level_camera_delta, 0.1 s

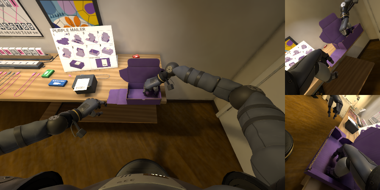R 47 545 430, 0 100 0, -100 0 0, 19, tips 15 23 124, 15 71 125, 7 44 75, -10 40 66, -22 39 60. L -222 522 309, 26 89 37, -46 45 -77, 18, tips 15 -24 124, 16 -70 125, 6 -43 74, -10 -40 66, -22 -39 60. Base. Head 0 52. Camera 1362, 0 79 62, 100 0 0

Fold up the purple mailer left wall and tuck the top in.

R502519498499500499514t500494501i498514501m500500500r500500500l500500500 L505516500509492497502t500501500i500499500m500500500r500500500l500500500 B500500500 E499500
